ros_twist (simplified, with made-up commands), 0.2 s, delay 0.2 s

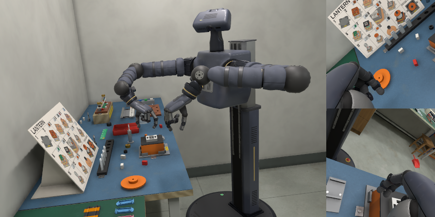R 445 -56 105, 1 1 -100, -76 65 0, 66, tips 15 6 124, 24 87 125, 7 87 125, -10 41 64, -21 39 58. L 450 291 191, 0 -1 -100, -91 42 -1, 15, tips 15 -26 125, 15 -68 125, 6 -43 74, -10 -40 66, -21 -39 60. Base. Camera 904 1241 555, -38 -89 -26, -91 41 -9

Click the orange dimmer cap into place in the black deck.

right_twist: {linear: {x: -0.024, y: -0.163, z: -0.039}, angular: {x: 0.01, y: -0.01, z: -0.65}}
right_gripper: {position: 0.066}
right_thumb: {thumb_x: 0.000, thumb_y: 0.000, thumb_z: 0.000}
right_index: {index_x: 0.000, index_y: 0.000, index_z: 0.000}
right_middle: {middle_x: 0.000, middle_y: 0.000, middle_z: 0.000}
right_ring: {ring_x: 0.000, ring_y: 0.000, ring_z: 0.000}
right_little: {little_x: 0.000, little_y: 0.000, little_z: 0.000}
left_twist: {linear: {x: 0.000, y: 0.000, z: 0.000}, angular: {x: 0.00, y: 0.00, z: 0.00}}
left_gripper: {position: 0.014}
left_thumb: {thumb_x: 0.000, thumb_y: 0.000, thumb_z: 0.000}
left_index: {index_x: 0.000, index_y: 0.000, index_z: 0.000}
left_middle: {middle_x: 0.000, middle_y: 0.000, middle_z: 0.000}
left_ring: {ring_x: 0.000, ring_y: 0.000, ring_z: 0.000}
left_little: {little_x: 0.000, little_y: 0.000, little_z: 0.000}
cmd_vel: {linear: {x: 0.000, y: 0.000}, angular: {z: 0.00}}
